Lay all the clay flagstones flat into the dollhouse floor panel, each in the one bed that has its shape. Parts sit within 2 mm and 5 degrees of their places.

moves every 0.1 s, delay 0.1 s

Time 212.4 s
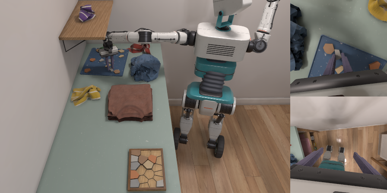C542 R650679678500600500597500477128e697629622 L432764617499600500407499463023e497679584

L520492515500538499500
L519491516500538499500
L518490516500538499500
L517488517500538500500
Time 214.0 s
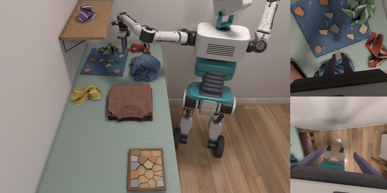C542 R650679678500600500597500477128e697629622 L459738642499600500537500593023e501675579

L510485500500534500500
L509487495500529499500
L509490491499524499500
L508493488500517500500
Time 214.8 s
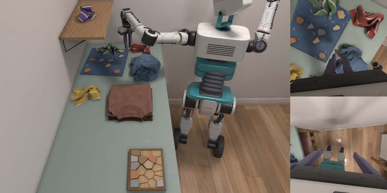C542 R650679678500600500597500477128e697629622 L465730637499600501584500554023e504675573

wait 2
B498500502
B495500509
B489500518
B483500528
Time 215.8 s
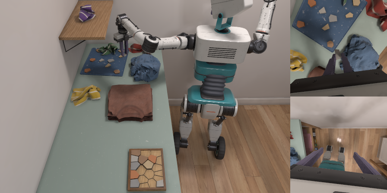C542 R637679671500600500599500489128e691629621 L459730608499600500577500564023e505675549

L500500498 B461498566
L500500498500499500500 B458497571
B456497575
R500500500 B454497578
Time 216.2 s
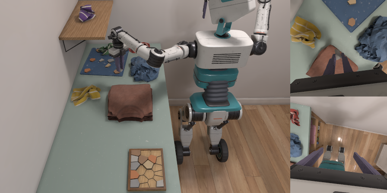C542 R618679655500600500600500509128e681629617 L456730559499600500562500578023e513675510

B453496580
B453496581
B454496580
B455497578
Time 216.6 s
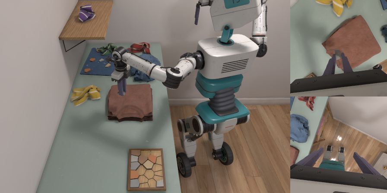C542 R600679632500600500595500533128e670629611 L466730499499600500541500591023e533675466

B456497574
B459497570
B462498565
B466498559
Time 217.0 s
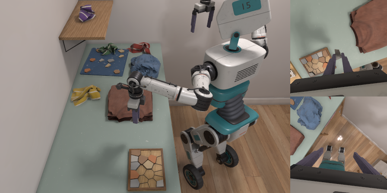C542 R589679607500600500585500553128e662629602 L489730447499600500519500598023e561676430

R500500501 B470499552
B474499544
L499499501 B479499535
B485500526
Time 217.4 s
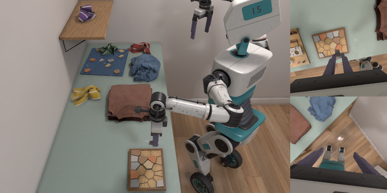C542 R584679588500600500575500566128e657629595 L511730414499600500503500600023e586676409

L499500502 B491500516
R500501501 L499501502499501499500 B496500507
hold
L500499501500500500500
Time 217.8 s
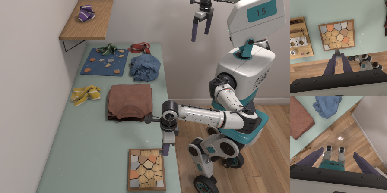C542 R584679582500600500571500570128e656629592 L520730404499600500498500600023e594675403

hold
hold
hold
hold
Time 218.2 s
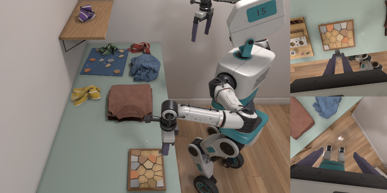C542 R584679582500600500571500570128e656629593 L520730404499600500498500600023e594675403

L495504495
L489509489
L482515483
L478519478
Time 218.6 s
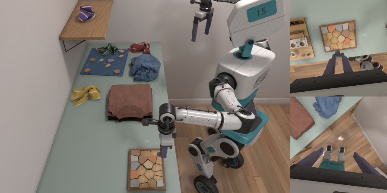C542 R584679582500600500571500570128e656629593 L517733401500600500498500600023e592676403

L473524473
L470527470
L471531471499499500500
L475533475
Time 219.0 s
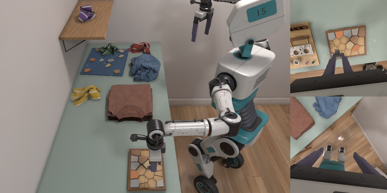C542 R584679582500600500571500570128e656629593 L505743389500600501498499600023e580680402

L482532482
L488529489
L494524494
L497519498
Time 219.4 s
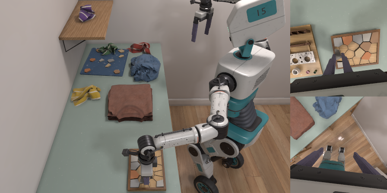C542 R584679582500600500571500570128e656629593 L498757383500600500497500600023e570686404

L499513499500500501500
L500508500
hold
L500501500
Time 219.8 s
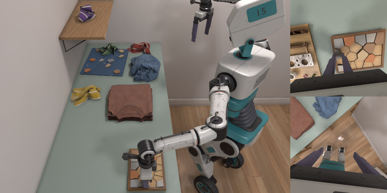C542 R584679582500600500571500570128e656629593 L498762382500600500498500600023e570688403

hold
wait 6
L500500501
hold
hold
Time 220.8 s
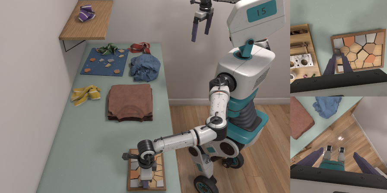C542 R584679582500600500571500570128e656629593 L498762383500600500498500600023e570688403

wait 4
L500503500
L500505499
L500505500
L500505500
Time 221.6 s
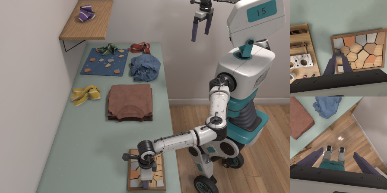C542 R584679582500600500571500570128e656629593 L498763382500600500497500600023e570688403

L500505500
L500504500
L500502500
L500501500
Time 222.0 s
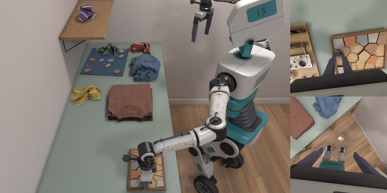C542 R584679582500600500571500570128e656629593 L498765382500600500497500600023e570689403

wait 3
L500500500500500500510
L500500500500500500505
hold
hold
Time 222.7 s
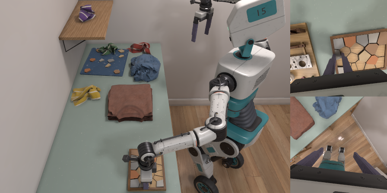C542 R584679582500600500571500570128e656629593 L498766382499600500497500600023e570689403

hold
hold
hold
hold
hold
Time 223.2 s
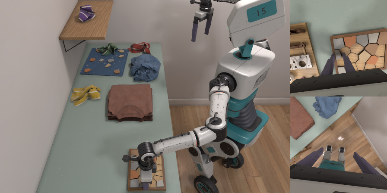C542 R584679582500600500571500570128e656629593 L498766382499600500497500600031e570689403

hold
L500495501
L500485502
L499476510500499501540
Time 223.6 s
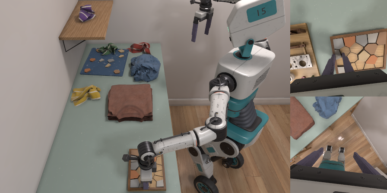C542 R584679582500600500571500570128e656629593 L498764383500600500498500600028e570689403

L498473525500496502500
L496476540500492502500
L495482552500489503500
L495488559500488504500
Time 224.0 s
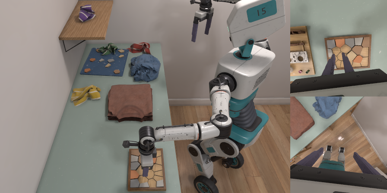C542 R584679582500600500571500570128e656629592 L496753396496600499489500599037e573684403

L495492561500488505500
L494494560500489505500
L494495558500490504500e488500503
L495496553500491503500
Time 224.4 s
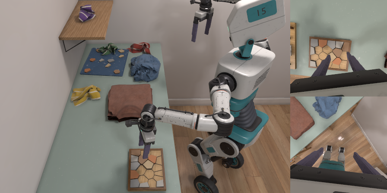C542 R584679582500600500571500570128e656629592 L494750422489599496472501596068e574681403

L496497544500493502500
L498498534
L498499524501499500500
L498499515
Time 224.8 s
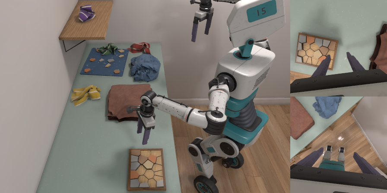C542 R584679582500600500571500570128e656628592 L493748439487599494464501593068e567681405

hold
hold
L500500500
hold
B502500498
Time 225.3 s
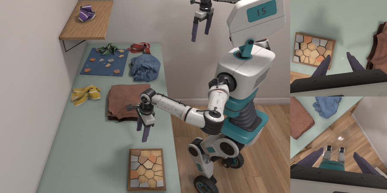C542 R584679582500600500571500570128e656628593 L492748442487599495464500593068e565682406

B509500491
B518500481
B528499472
L499500502 B537499463
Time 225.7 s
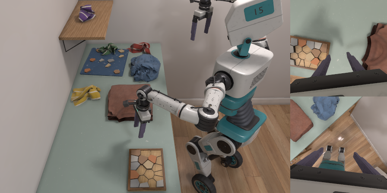C542 R583679588500600500574500567128e656628595 L486748451487599496468500595068e560682411

B545498455
B552498448
L500500501 B557497442
R501500501 B562496437
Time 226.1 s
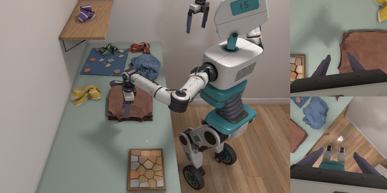C542 R581679611500600500583500556128e655628607 L466748491487599498481500598068e535682437

R501500501 L500500501 B565496434
B567496432
B568496431
R501500500 B568495431
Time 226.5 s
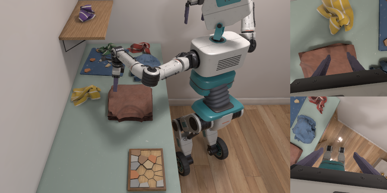C542 R585679645500600500592500538128e656628625 L447748550487599500502500600068e504682483

B565495433
B562496437
B557497442
B551498447
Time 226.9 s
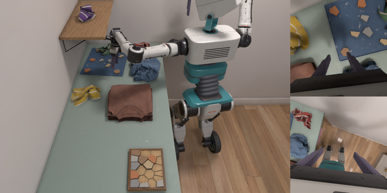C542 R595679676500600500598500519128e661629642 L441748610487599503522500598068e483682534

B544498454
B537499463
B528499472
R499500499 L500500498 B519500480
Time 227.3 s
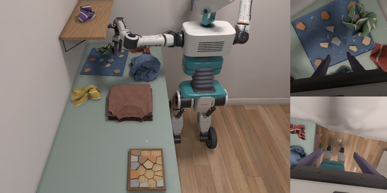C542 R605680695500600500600500506128e666629654 L444748650487599504534500594068e475682572

B510500490
R499499499 L499500498
hold
hold
